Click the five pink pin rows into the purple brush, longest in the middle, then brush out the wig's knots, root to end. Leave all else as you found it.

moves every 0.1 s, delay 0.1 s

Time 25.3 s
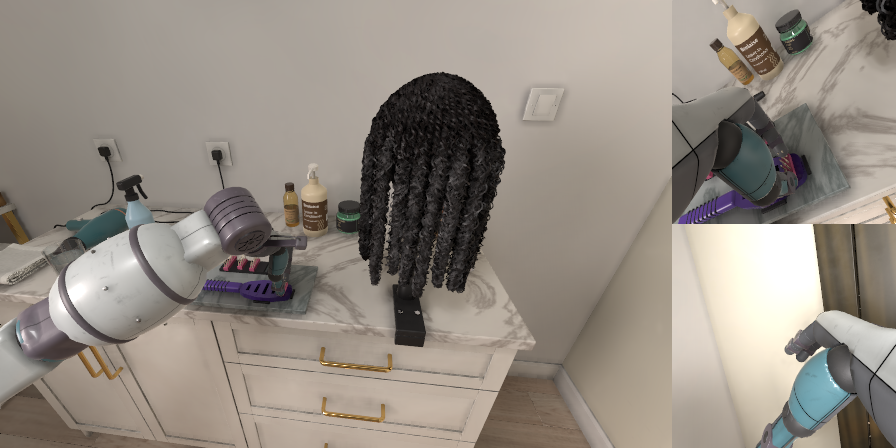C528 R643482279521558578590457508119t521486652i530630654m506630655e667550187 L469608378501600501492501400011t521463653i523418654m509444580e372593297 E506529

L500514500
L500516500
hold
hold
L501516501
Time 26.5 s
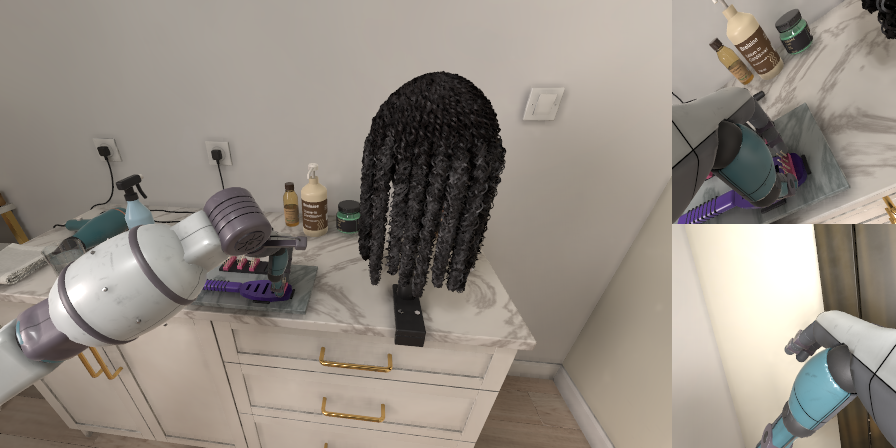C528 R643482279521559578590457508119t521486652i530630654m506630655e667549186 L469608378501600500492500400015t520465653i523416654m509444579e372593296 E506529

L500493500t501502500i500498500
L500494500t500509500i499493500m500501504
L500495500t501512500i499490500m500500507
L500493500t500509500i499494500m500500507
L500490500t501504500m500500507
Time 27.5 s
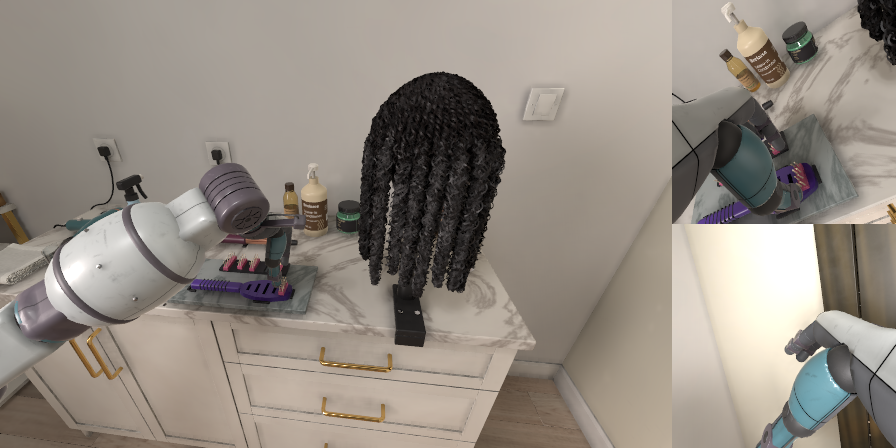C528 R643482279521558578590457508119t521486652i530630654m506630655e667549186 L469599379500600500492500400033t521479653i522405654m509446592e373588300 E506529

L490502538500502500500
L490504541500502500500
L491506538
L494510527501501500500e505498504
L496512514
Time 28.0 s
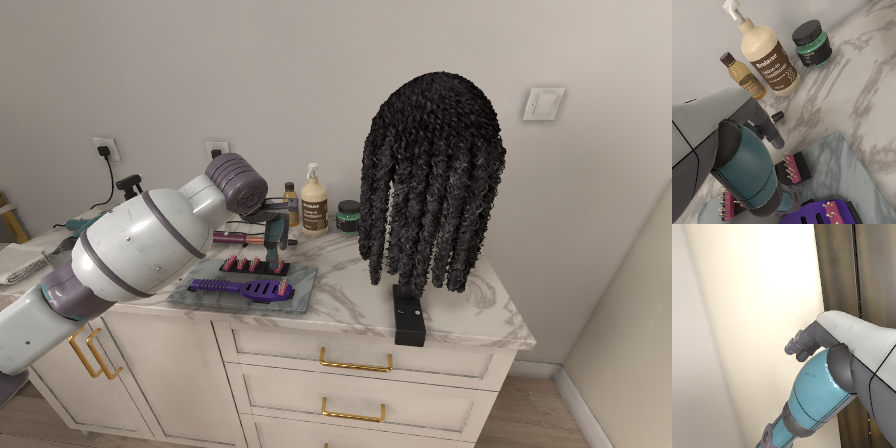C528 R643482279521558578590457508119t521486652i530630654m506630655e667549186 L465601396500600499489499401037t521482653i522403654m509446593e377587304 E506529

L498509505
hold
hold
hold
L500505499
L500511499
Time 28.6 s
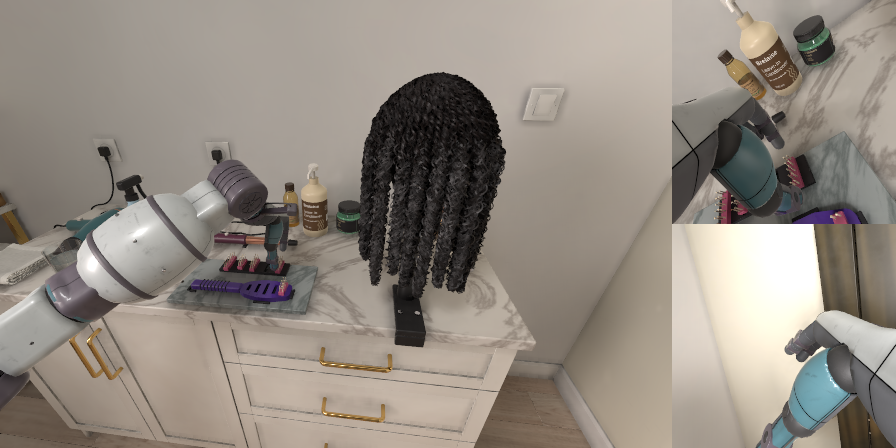C528 R643482279521558578590457508119t521486652i530630654m506630655e667550186 L464604401500600500489500401037t521482653i522403654m509446593e377588304 E506529

L500514499500501501500
L500512500
hold
L500502500
hold
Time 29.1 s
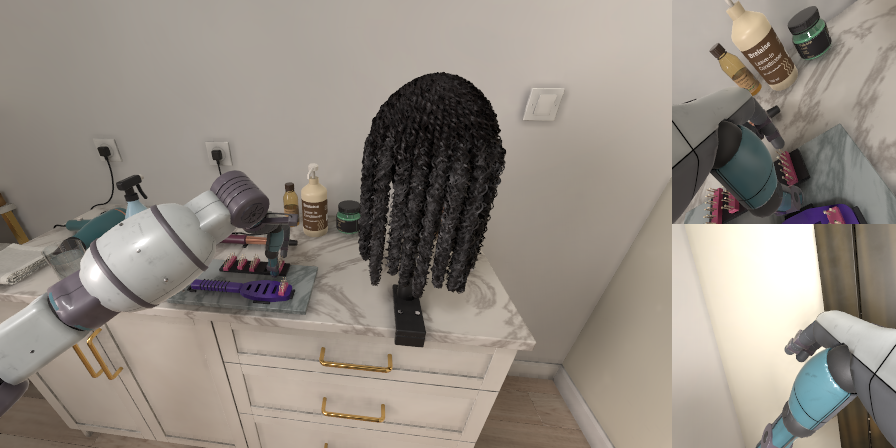C528 R643482279521559578590457508119t521486652i530630654m506630655e667550186 L464609400499600500488500401037t521482653i522403654m509446593e377590302 E506529

Lt500495500i500503500
Lt500494500i500505500
hold
Lt500496500i500504500
Li500504500
Lt500497500i501504500
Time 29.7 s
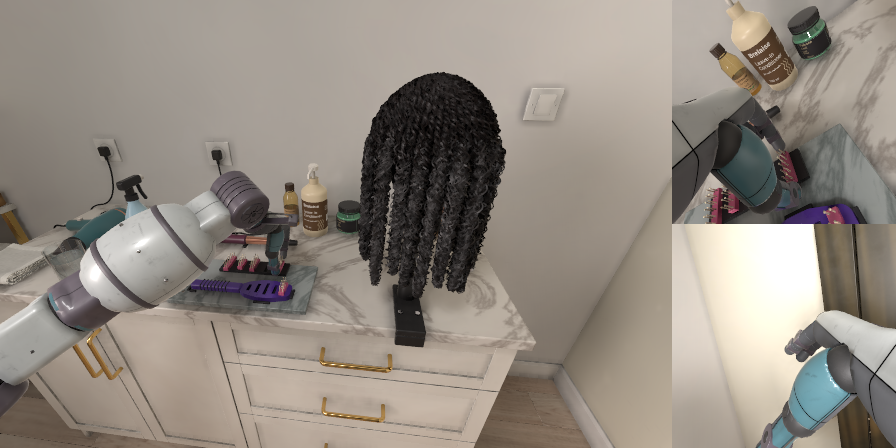C528 R643482279521558578590457508119t521486652i530630654m506630655e667550186 L464609400499600500488500401028t521476653i522408654m509446593e377590302 E506529

Lt500497500i500504500
Lt500497500i500504500
Lt500497500i500504500
Lt500501500i500499500
Lt500496499i500504499m500500499
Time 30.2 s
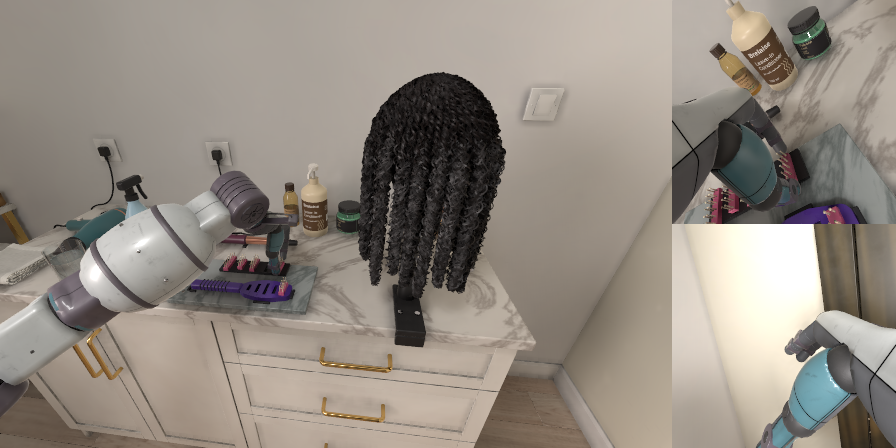C528 R643482279521558578590457508119t521486652i530630654m506630655e667550186 L464609400499600500488500401022t521472653i522413655m509446593e377590302 E506529

Lt501491498i501510498m500501496
Lt501487497i502514497
Lt501488498m500500496
L500494500t501487498m500500496
L500485500m500500496
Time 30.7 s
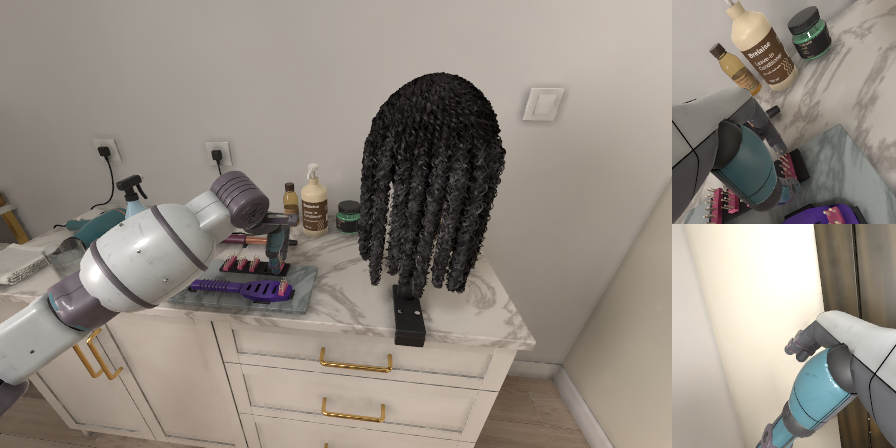C528 R643482279521558578590457508119t521486652i530630654m506630655e667550186 L464609400499600500488500401020t521471653i523414654m509446588e377590302 E506529

L501475496m500500496
L501469488m500500496
L501474473
L501486458500499500500m500500496e483496489
L501502453e480502483
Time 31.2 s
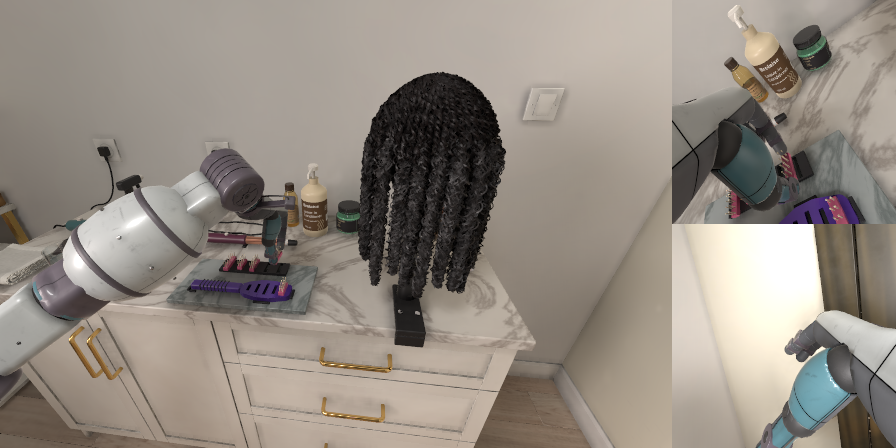C528 R643482279521558578590457508119t521486652i530630654m506630655e667550186 L464598395499600501488501401020t521471653i523414654m509446582e376586303 E506529

L501513460e483506483
L501520474m500498499
L501521488
L501517497
hold
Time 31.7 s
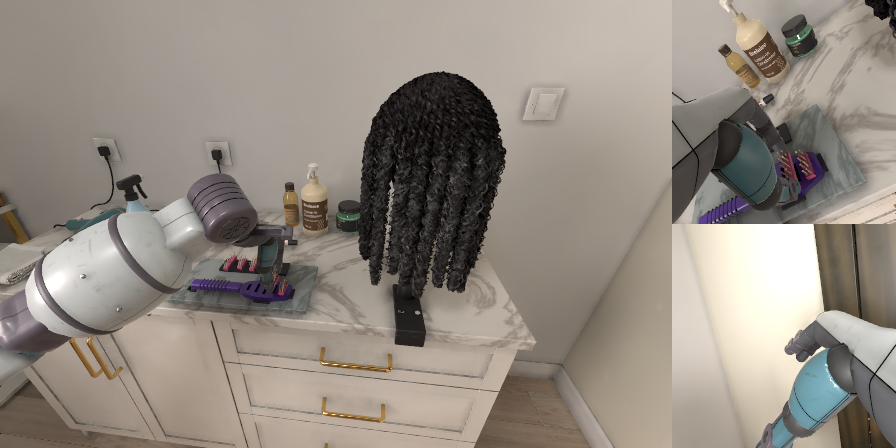C528 R643482279521558578590457508119t521486652i530630654m506630655e667549186 L464604378499600501489501401021t521471653i523414654m509444579e368589295 E506529

L500502500499500500500
hold
L500500500
L500501501
L500502502500498500500
L501503502
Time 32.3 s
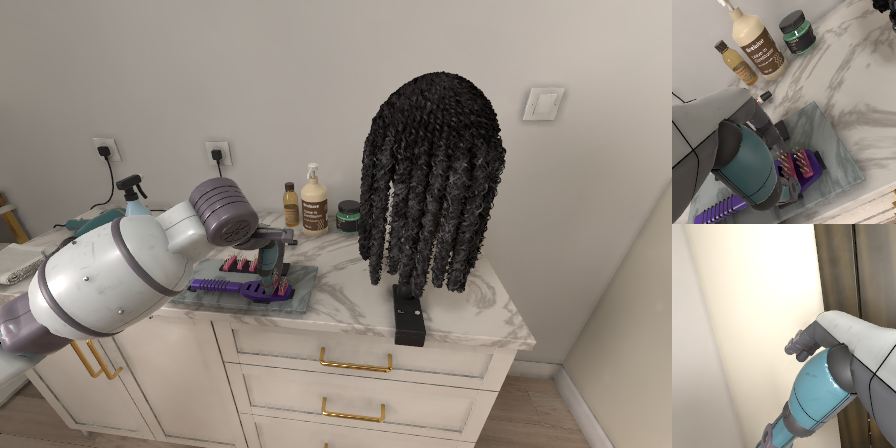C528 R643482279521558578590457508119t521486652i530630654m506630655e667549186 L464605378499600500489500401021t521471653i523414654m509444579e368590295 E506529

L501505501
L500505500
hold
hold
L500501500
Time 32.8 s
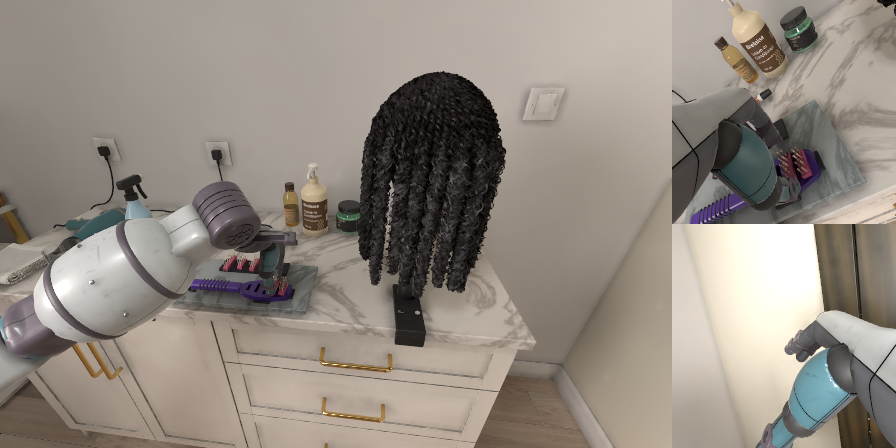C528 R643482279521558578590457508119t521486652i530630654m506630655e667549186 L464607379499600500491500400021t521470653i523414654m509444579e369590295 E506529

hold
L500503500t502478494i503522494m500500501
L500505500t504465488i506535488
L500507500t504462487i507537486
L500508500t504462487i507538486m500500499
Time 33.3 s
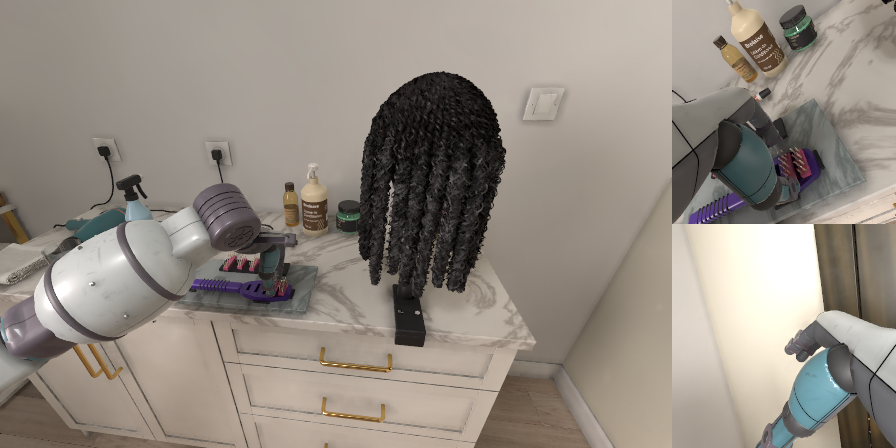C528 R643482279521558578590457508119t521486652i530630654m506630655e667549186 L464608379499600500491500400019t521470653i523415654m509444580e369591295 E506529

L501511500
L501513500t506465487i498537484
L497514501i506538485
L497516501
L499518501498499500500
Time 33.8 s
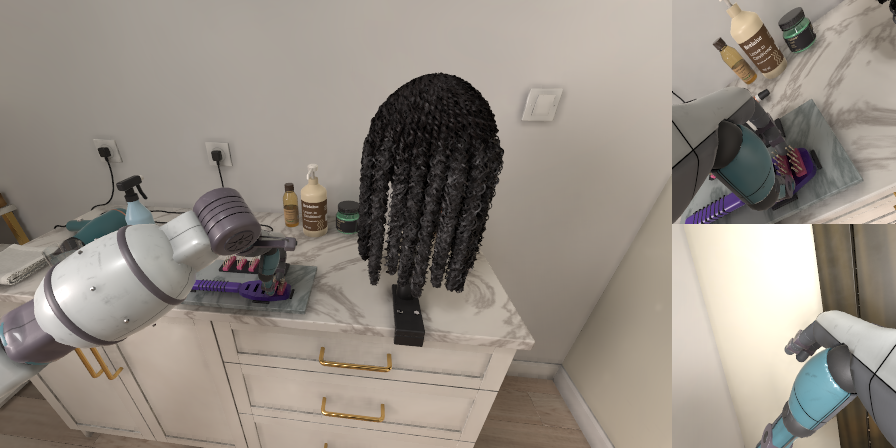C528 R643482279521558578590457508119t521486652i530630654m506630655e667550187 L464609379500600502490502401014t517465651i526416655m509444579e368592295 E506529

hold
hold
hold
L498519501
L498521501
L498522500
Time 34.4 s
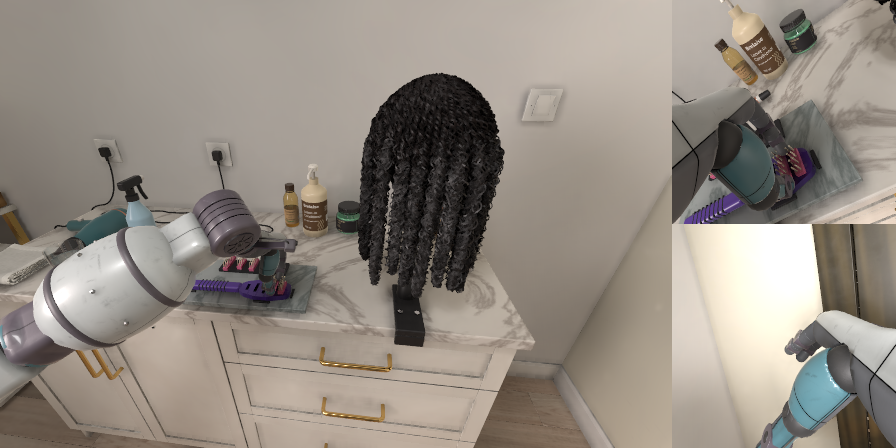C528 R643482279521558578590457508119t521486652i530630654m506630655e667550187 L465609379500600503490503401014t516465651i524416655m509444579e368592295 E506529

L498523500
hold
hold
L499525501
L499526501
L499528500
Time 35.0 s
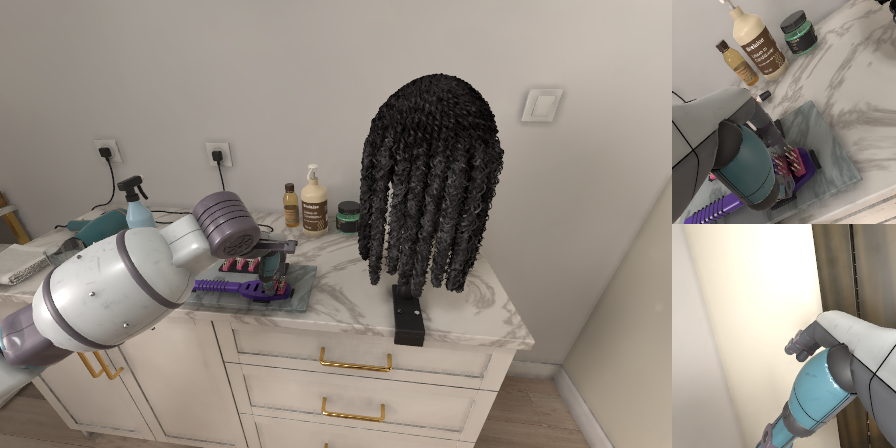C528 R643482279521558579590457508119t521486652i530630654m506630655e667550187 L464609380500600504490504401014t516465651i524416655m509444579e368593295 E506529

hold
L499529501
hold
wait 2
L498519500t507474492i504530490
L498511500t502491498i501511498e501498502
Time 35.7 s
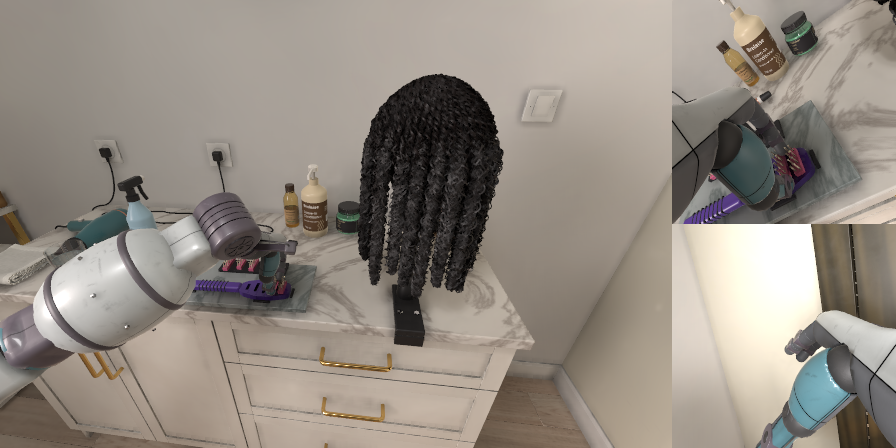C528 R643482279521558579590457508119t521486652i530630654m506630655e667550188 L465609380500600505490505401014t516464651i524415655m509444579e368593295 E506529

L499503501t500501500i500500499e501495504
L499497500t500501500i500499500
L499492500t500501500
L499490500t501501500i500499500
L500491500t500503500i499497500
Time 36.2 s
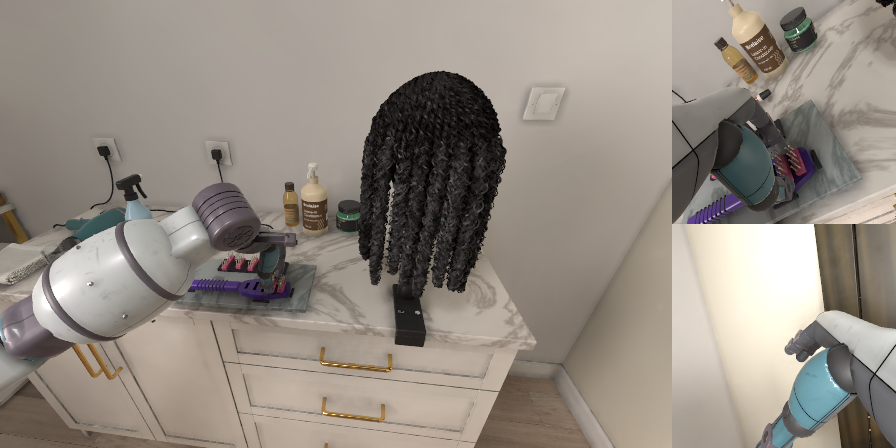C528 R643482279521558578590457508119t521486652i530630654m506630655e667549186 L464606378500600500491500400017t515467651i524414655m509444579e369590295 E506529

L500494500t502509501i498493500m500501504
L500493500t503511501i497489499m500500507
L500490500t504511502i498491500m500500507
L500487500t503507501i499496500m500500507
L500486500t502503501m500501506
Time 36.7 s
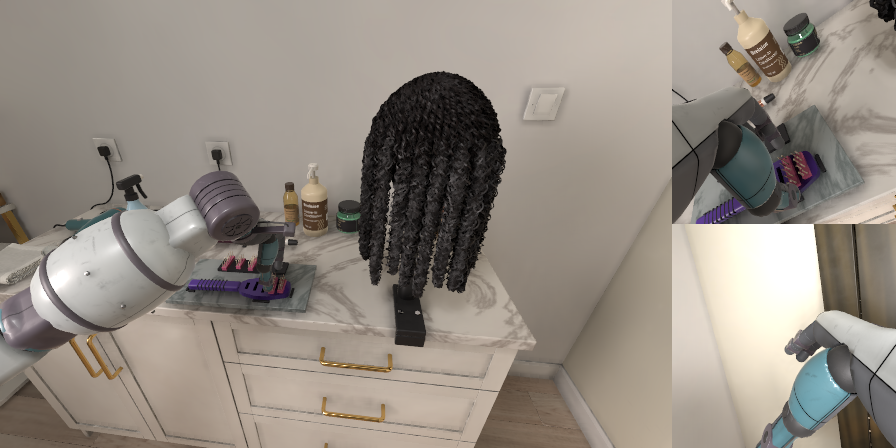C528 R643482279521558578590457508119t521486652i530630654m506630655e667549186 L464602378500600500491500400035t519479653i521402655m509445586e369589296 E506529

L500494500i500501500m500501505
L499503499t501500500m500500503
L499510499500501500500m500500502
L499508499
L500505499
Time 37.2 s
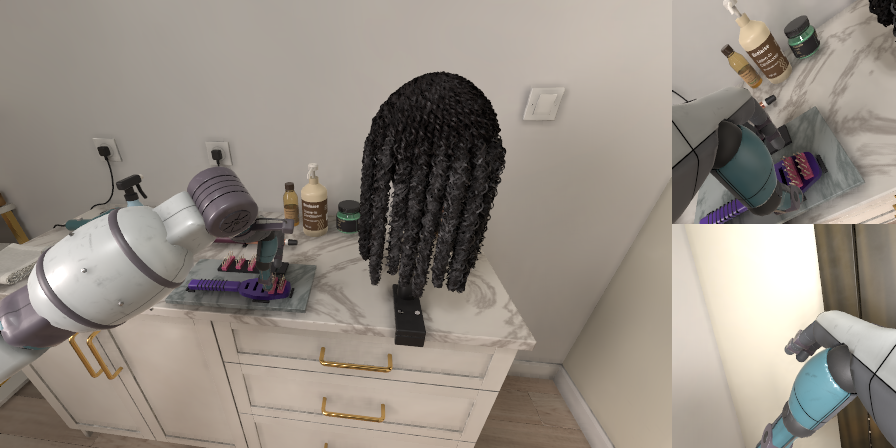C528 R643482279521558578590457508119t521486652i530630654m506630655e667549186 L464601378500600500490500401036t521481653i521402655m509446593e369588297 E506529

hold
hold
hold
L498504503500499499500
L496507505500497499500
L496509504
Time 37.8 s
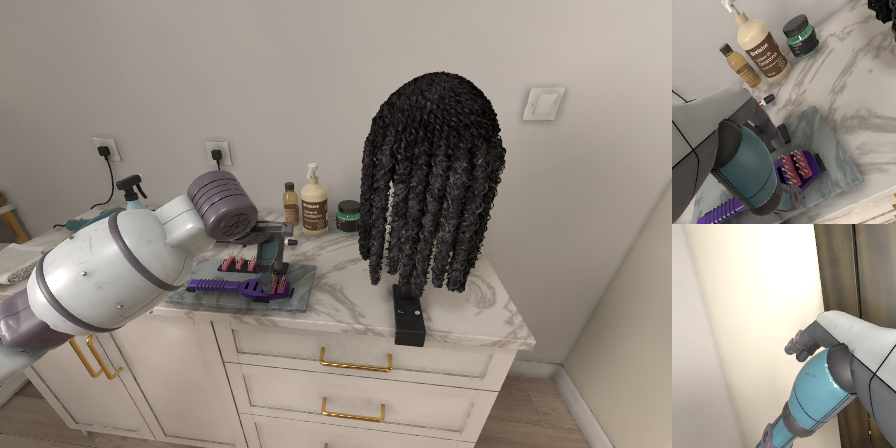C528 R643482279521558578590457508119t521486652i530630654m506630655e667549186 L464602378500600500490500401036t521481653i521402655m509446593e369589296 E506529

L498509502500498500500
L499510501
L500509501
L500506500
hold
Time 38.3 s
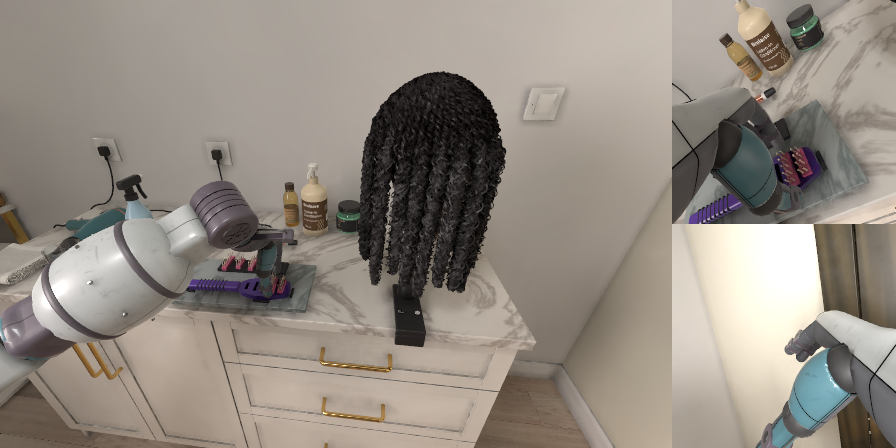C528 R643482279521558578590457508119t521486652i530630654m506630655e667549186 L463607380501600500493500400036t521481653i521403655m509446593e369591295 E506529

hold
Lt500499500i500502500
Lt500495500i500505500
Li500505500
Lt500496500i500505500
Lt500497500i501506500
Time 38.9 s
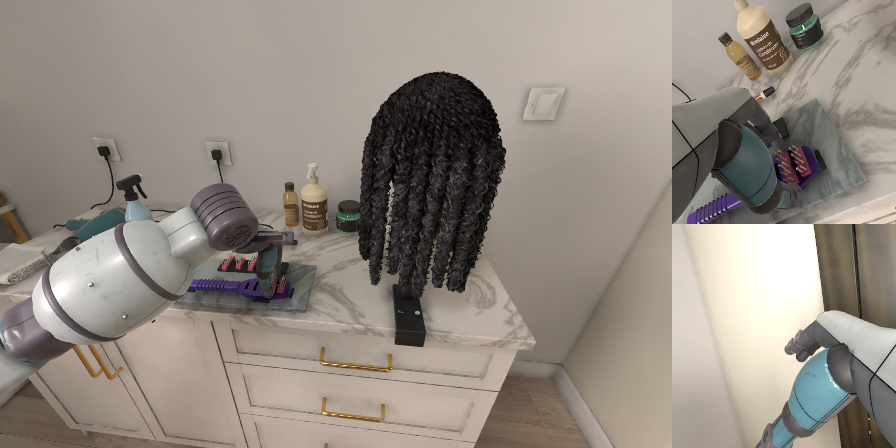C528 R643482279521558578590457508119t521486652i530630654m506630655e667549186 L463608380501600500493500400032t521478653i521406655m509446593e369591294 E506529

Lt500497500i501506500
Lt501496500i501506500
Lt500496500i500505500
Lt500496500i500505500
Lt501488498i502513497m500500498
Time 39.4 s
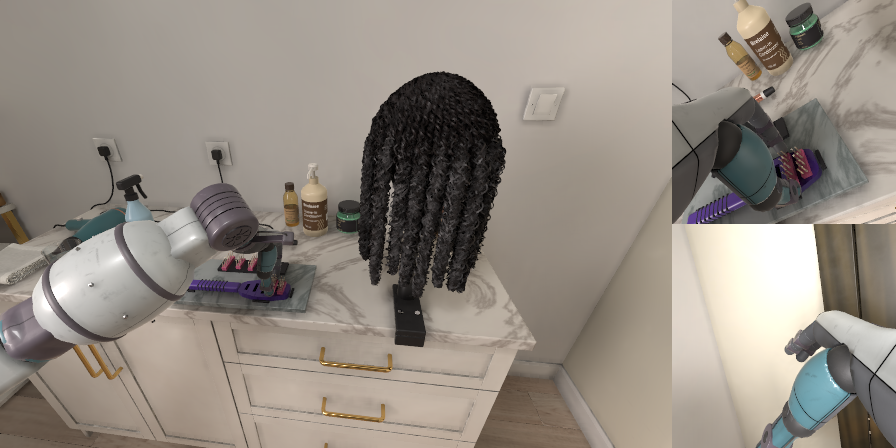C528 R643482279521558578590457508119t521486652i530630654m506630655e667549186 L463608380501600500493500400023t521473653i523414655m509446593e369591294 E506529

Lt502475493i504525492m500501496
Lt503465489i506534487
Lt504465488i506534487m500500496
Lt504463488i506536486m500500496
Li506537486m500500496
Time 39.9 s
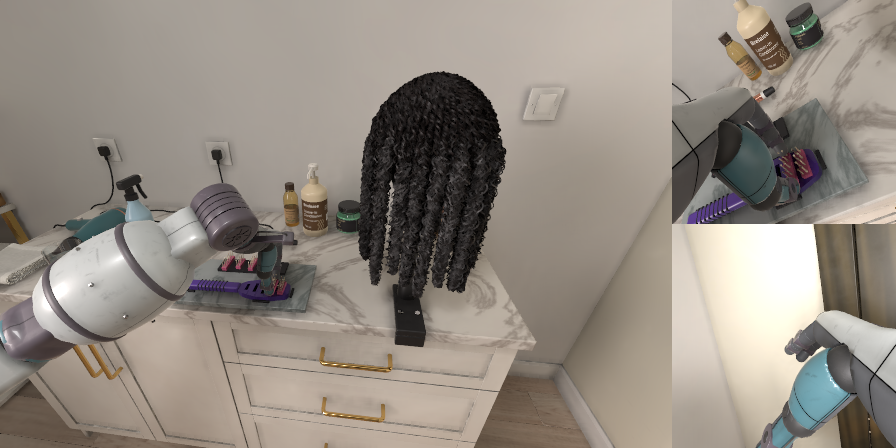C528 R643482279521558578590457508119t521486652i530630654m506630655e667549186 L463608380501600500493500400019t521471653i523417654m509447589e369591294 E506529

Lt503461487i500539484m500500496
Lt505470490i495529487m500500496
Lt509468488i501533485m500500496
L498505503t506474490i501513494
L499509504t507472489i502514494m500499498
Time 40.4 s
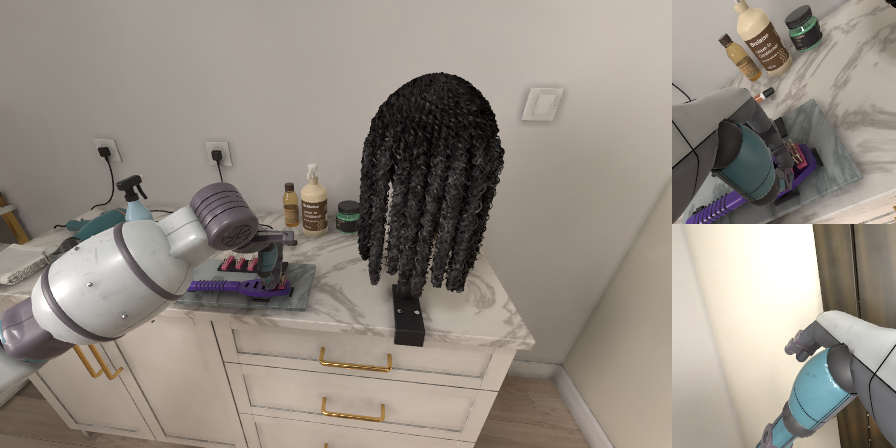C528 R643482279521558578590457508119t521486652i530630654m506630655e667550187 L463607379501600500493500400000t519455649i528443646m509446582e368591295 E506529

L498511504t507472489
L498513505t507472489i501509496m500498498e497500497
L498514506t509472489i502510496
L497514506i502510495
L497516506t505509505i495476511m500502514
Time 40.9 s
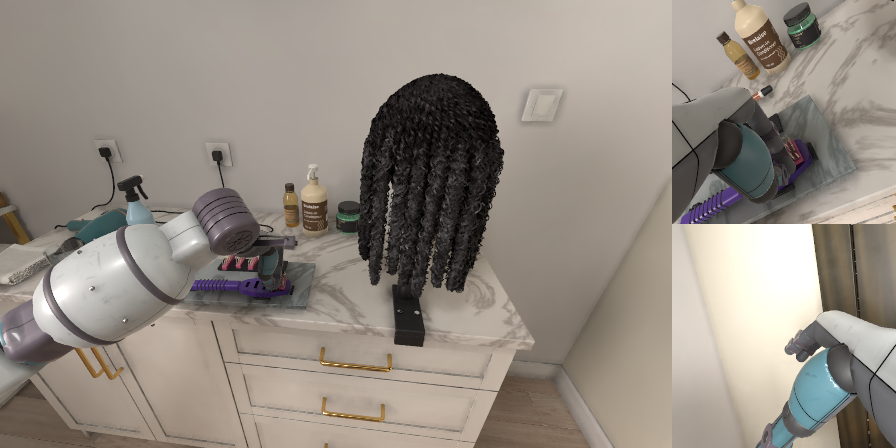C528 R643482279521558579590457508119t521486652i530630654m506630655e667550187 L463609379501600501493501400000t516450649i529451645m509444579e368592295 E506529

L497515506i496479510
L497515505i497484509
Lt505504502i497486508
Lt505495500i497486507
Lt507476493i500498500m500500498
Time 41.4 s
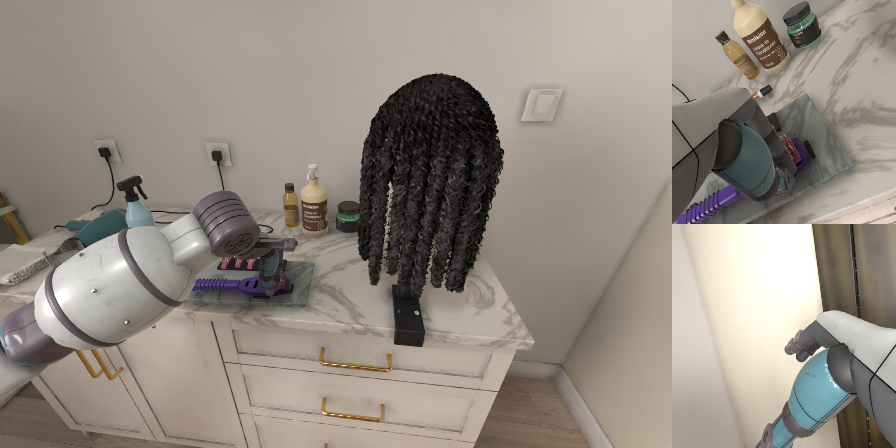C528 R643482279521558578590457508119t521486652i530630654m506630655e667550187 L463610380501600501493501400000t517460653i528452649m509446592e368592294 E506529

Lt509459485i503513492m500501496
Lt511453480i505520487
Lt511458482i504518489m500500496
L500500502500500500500t512462483m500500496
Lt513464484i504515490m500500496
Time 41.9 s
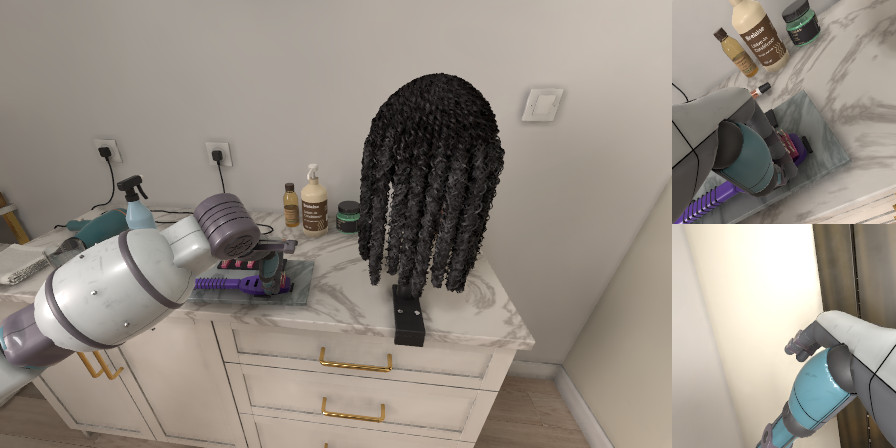C528 R643482279521558578590457508119t521486652i530630654m506630655e667550187 L463612379501600500493500400000t513449651i529456647m509447588e368593294 E506529

Lt511468485i504514490m500500496
L499503504t511468485i505515490m500500496
Lt510468485m500500496
Lt509474488i505510493m500500496
Lt508482492i504505497m500500496
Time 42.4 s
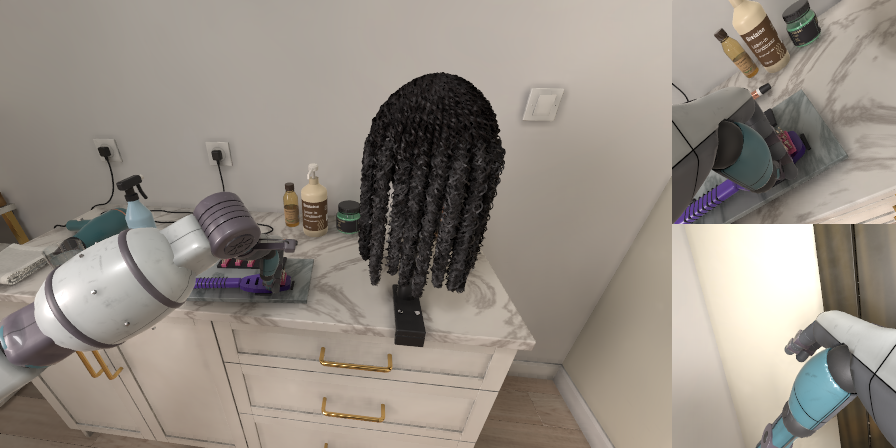C528 R643482279521558578590457508119t521486652i530630654m506630655e667550187 L464611379501600500493500400000t513442649i529457646m509446582e368592294 E506529

Lt507489496i501500500m500499497
Lt506496499i503492504m500499497
Lt505502501i502487506m500499497
L499500501t504506502i502484507m500498499
L499498498m500499503
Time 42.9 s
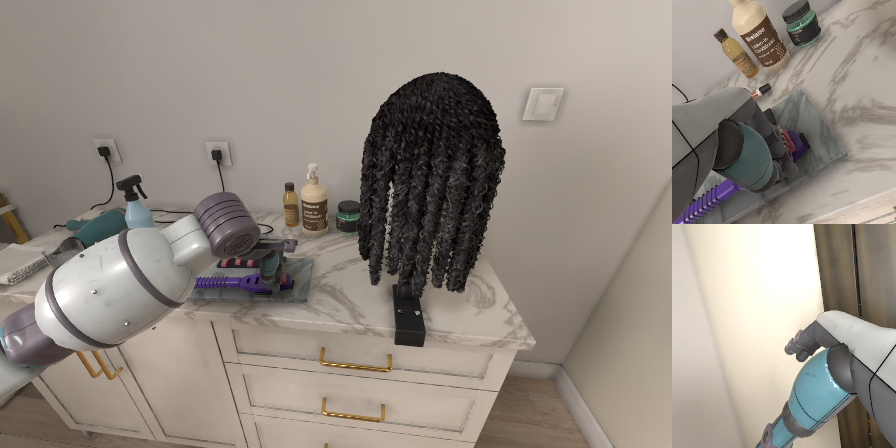C528 R643482279521558578590457508119t521486652i530630654m506630655e667550186 L463611379501600500493500400000t513442649i529453648m509445576e368592294 E506529

L499494495i501491504m500501506
L499487495t502504502i501493503m500501506
L499480497i501495502m500501504
L499478502500499500500t501510502i500491502m500500504
L499481505500497500500t501524502i498477503m500500507
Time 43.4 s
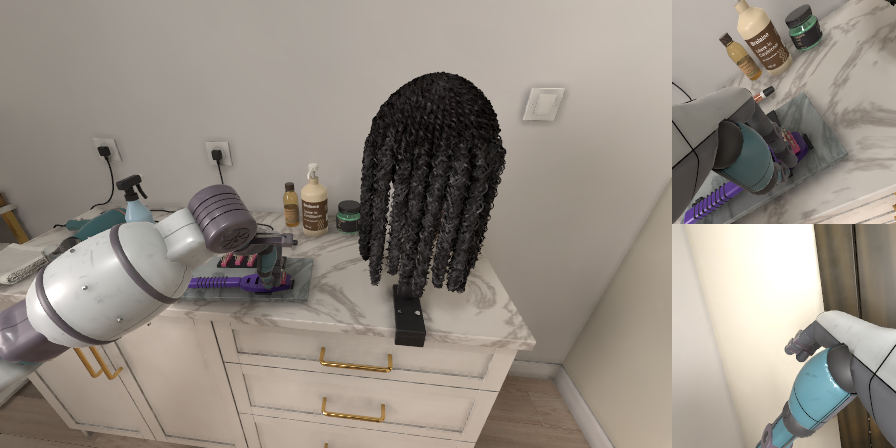C528 R643482279521558578590457508119t521486652i530630654m506630655e667550186 L463606378501600501493501400000t515448651i531438655m509445583e368591294 E506529

L499486509500495500500t502532501i496467501m500500509
L499491511499494501500t502525500i495473499
L498494513499493501500t502513500i496485498
L498496514500494501500t502504500i497495499
L499501514500496500500t502501500i497499499
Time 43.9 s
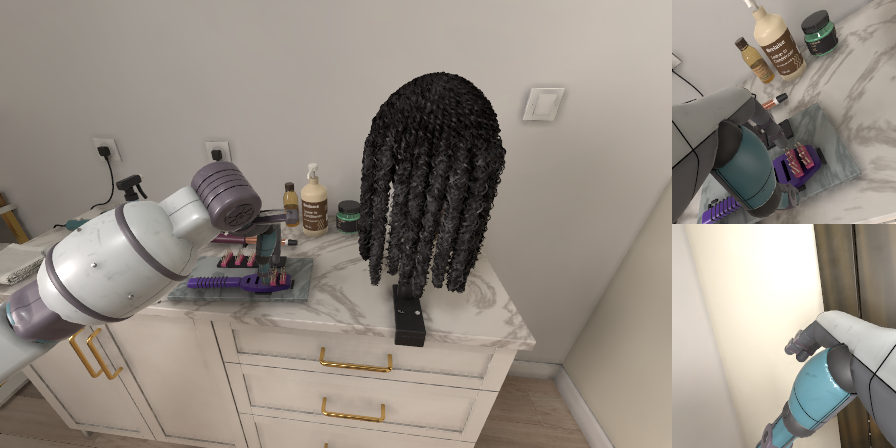C528 R643482279521558578590457508119t521486652i530630654m506630655e667550186 L462599382501600500502500400036t518481653i526403656m509445593e372588299 E506529

L500505513e504498504
L500504509t501500500
Lt501500500i499500500
hold
Li499500500
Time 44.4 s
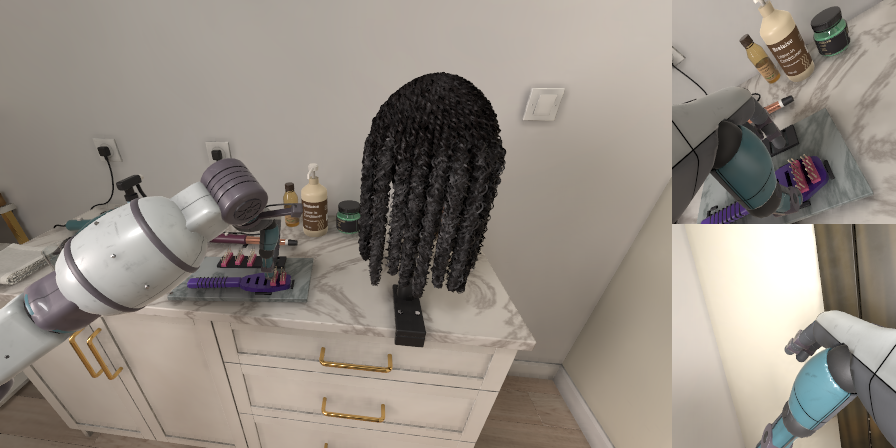C528 R643482279521559578590457508119t521486652i530630654m506630655e667550186 L462600388501600500506500400038t520482653i523402655m509445593e374588301 E506529

L500501499t501499501
L501503498501499501500
L501505496
hold
L500501499
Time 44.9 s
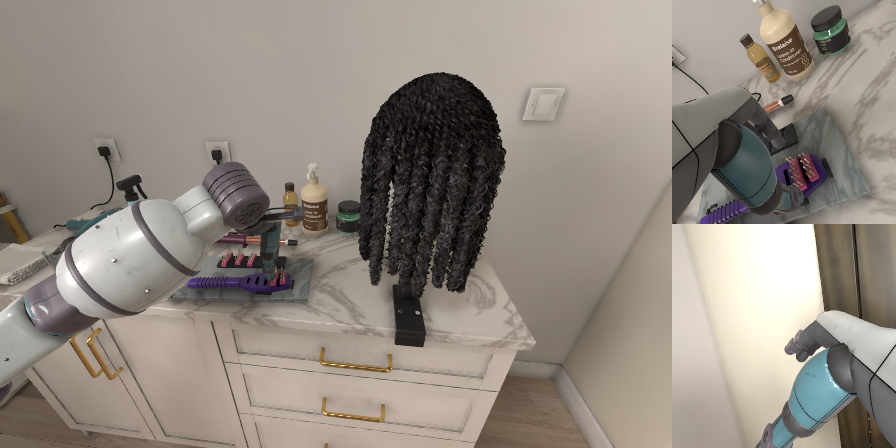C528 R643482279521558578590457508119t521486652i530630654m506630655e667550186 L462601387500600501506501400037t521482654i522402655m509445593e374588301 E506529

hold
Lt500497500i499503500
Lt501495500i500505500
Li500505500
Lt500496500i500505500
Lt500496500i501505500
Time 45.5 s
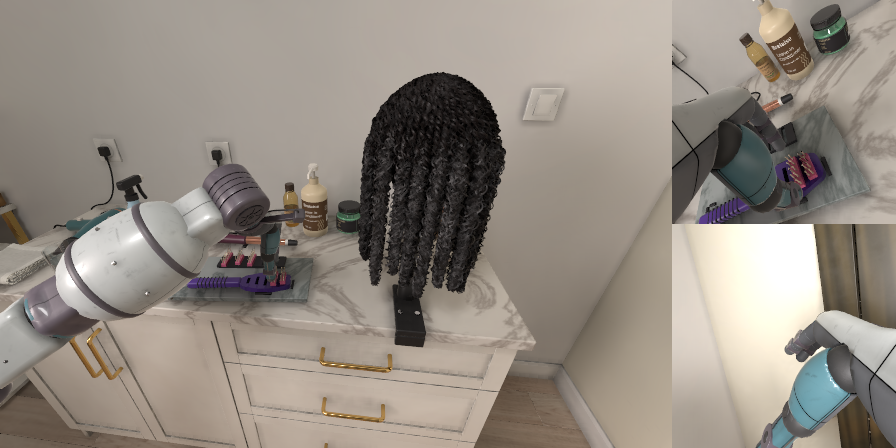C528 R643482279521558578590457508119t521486652i530630654m506630655e667550186 L462602386500600501507501400031t522477654i522406655m509445593e374588300 E506529

Lt500496500i501505500
Lt500495500i501505500
Lt500495500i500505500
Lt500495500i500505500
Lt500495499i500505500
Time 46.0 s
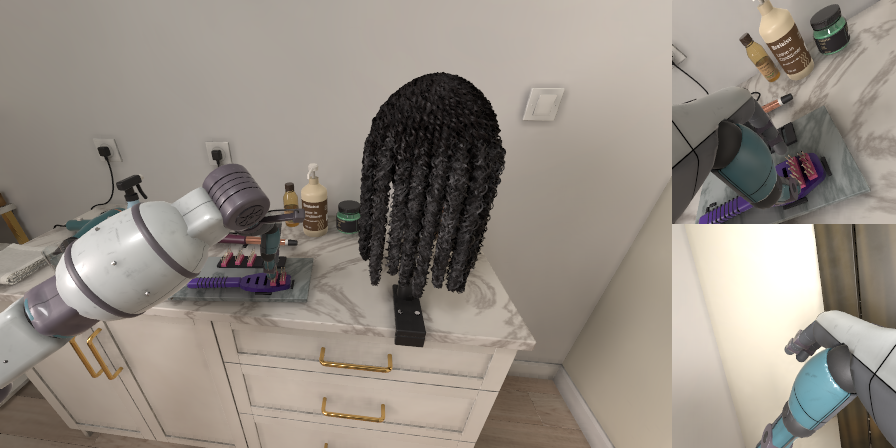C528 R643482279521558578590457508119t521486652i530630654m506630655e667550186 L462602386500600501507501400019t522470654i523415655m509445593e374588300 E506529

Lt500494499i501505500
Lt500495500i501505500
Li501505500
Lt499497500i500505500
Lt499495500i500505500
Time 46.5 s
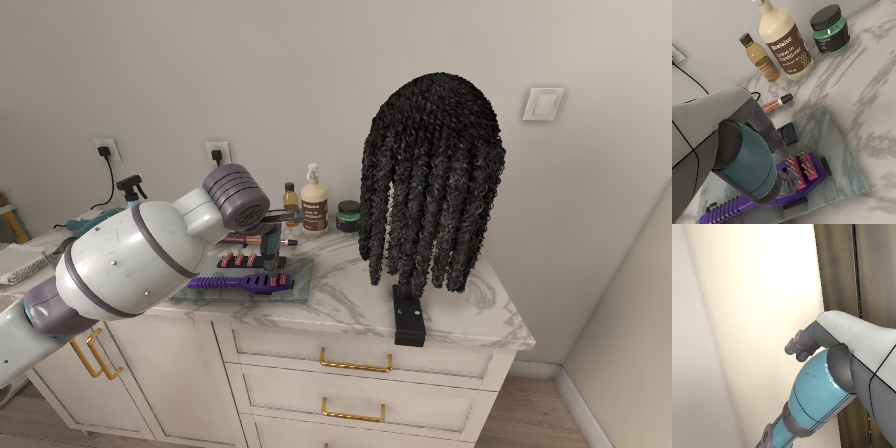C528 R643482279521558578590457508119t521486652i530630654m506630655e667550186 L462602386500600501507501400009t522463653i524423655m509445593e374588300 E506529

Lt500495500i500505500
Lt500495500i500505500
Lt500495500i500503500
Lt501496499i501504499
Lt501486495i502514495m500500497
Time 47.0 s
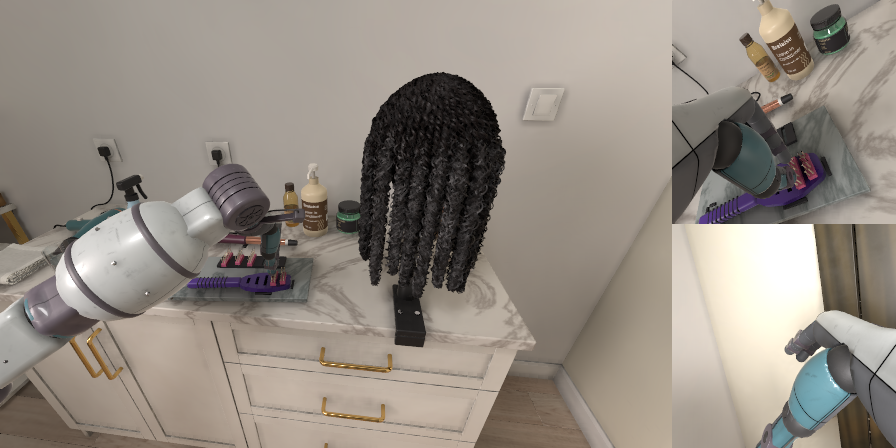C528 R643482279521558578590457508119t521486652i530630654m506630655e667550186 L462602386500600501507501400000t521456653i524429655m509445593e374588300 E506529

L500502500t500499500i500501500m499500500
L500505500t500494498i501505498m500500499
L500508500t500500501i500499500m500500496
L500508500t500502501i499496501m500500501
L500508500
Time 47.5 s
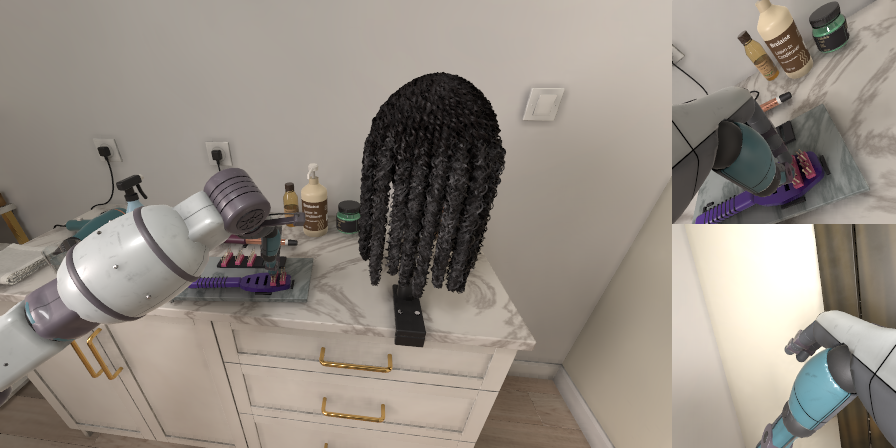C528 R643482279521558578590457508119t521486652i530630654m506630655e667550186 L463604386500600501506501400000t522451652i525434654m509445589e374589300 E506529

L500508500t500503501i499496502
L500511500t500504501i499495502
L499513500i499494502
L499515500t500505502i499493502
L499516501t499506502i499492502
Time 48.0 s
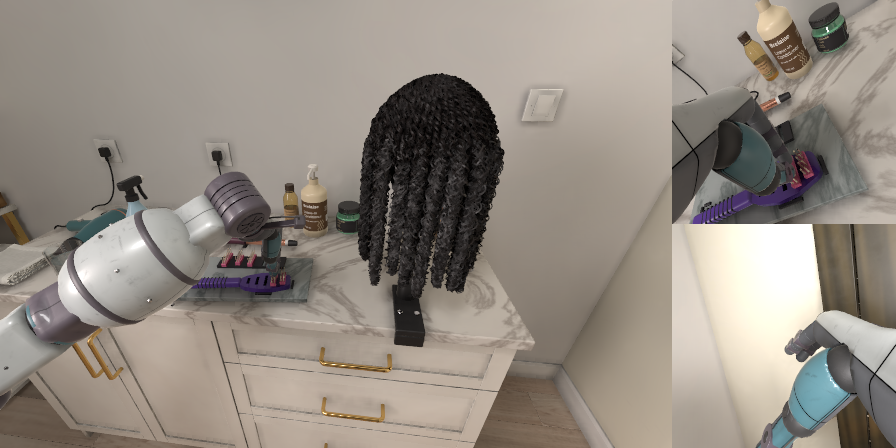C528 R643482279521558578590457508119t521486652i530630654m506630655e667550187 L463604387500600502507502400000t522451652i525434654m508445592e373590300 E506529

L499517501t499507502i498491502
Lt499508502i498490502
Lt499509502
Li498489503
Lt499510503i498489503
L499514501t499511503i498488503
L499509501t499512503i498487503
L499505501t499513503i498486504
L499500501t499514503
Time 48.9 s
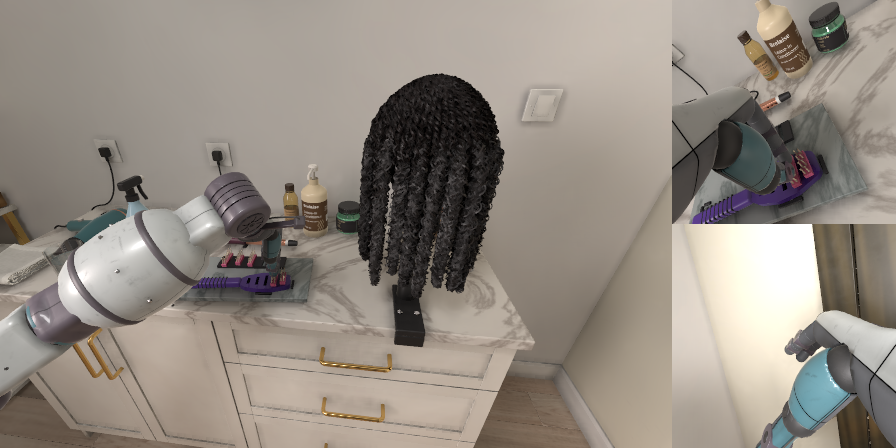C528 R643482279521558578590457508119t521486652i530630654m506630655e667550187 L463604387500600502507502400000t522450652i525433654m508445592e373590300 E506529

L500496500t499514503i498485504
L502492500
L505493501t498513502i498486502
L511495501500499500500t500497499i500505498
L513500501t501491498i501510497
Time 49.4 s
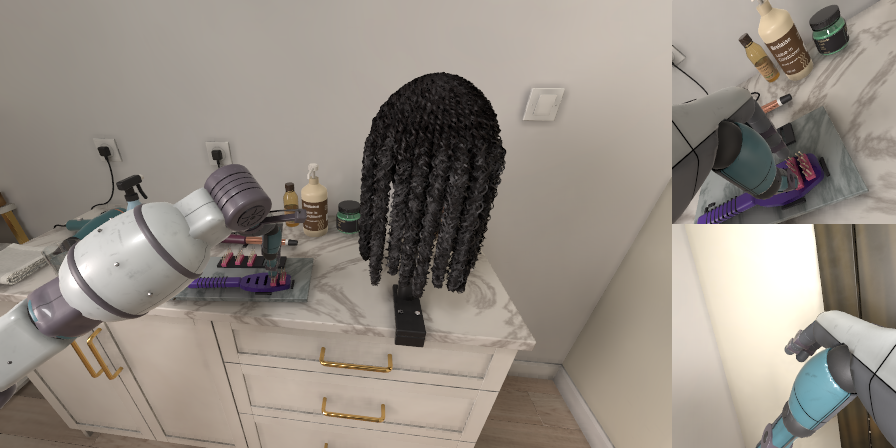C528 R643482279521558578590457508119t521486652i530630654m506630655e667550186 L463602386500600501507501400009t521463655i523420658m508445592e375589301 E506529

L510504500500499500500i501509498
L505506500e503500502
L502505500500499500500t500498500
L500505501
L500506500t500499500
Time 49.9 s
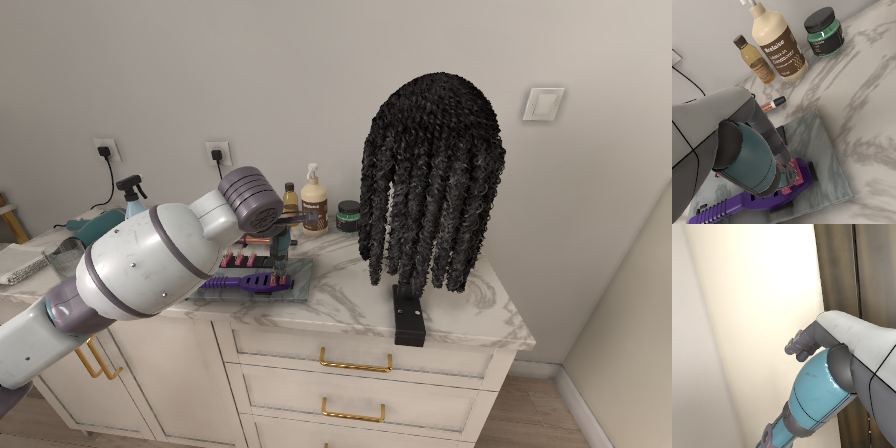C528 R643482279521558578590457508119t521486652i530630654m506630655e667550186 L468603387500600501508501400000t522455653i524429655m508445593e378590303 E506529

L501507500
L500509500
L500511500
L499513500
L500514501
